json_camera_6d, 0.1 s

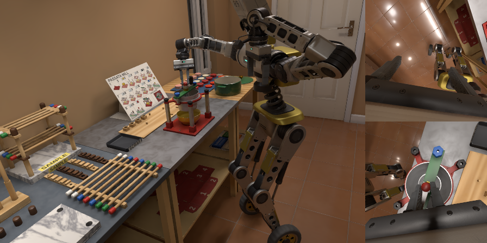R 15 -215 1521, 9 100 -1, -99 9 6, 20. L 279 -167 1036, 10 90 43, -21 -40 89, 110. Base. Camera 709, -10 -90 -43
{"right": {"position": [0.015, -0.215, 1.521], "rotation": [-0.059, -0.007, -0.998, -0.994, 0.088, 0.058], "gripper": 0.020}, "left": {"position": [0.279, -0.167, 1.036], "rotation": [-0.973, 0.179, -0.145, -0.206, -0.400, 0.893], "gripper": 0.110}, "base": [0.000, 0.000, 0.000]}

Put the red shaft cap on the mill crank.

{"right": {"position": [0.015, -0.215, 1.521], "rotation": [-0.059, -0.007, -0.998, -0.994, 0.088, 0.058], "gripper": 0.037}, "left": {"position": [0.279, -0.167, 1.036], "rotation": [-0.973, 0.179, -0.145, -0.207, -0.400, 0.893], "gripper": 0.110}, "base": [0.000, 0.000, 0.000]}
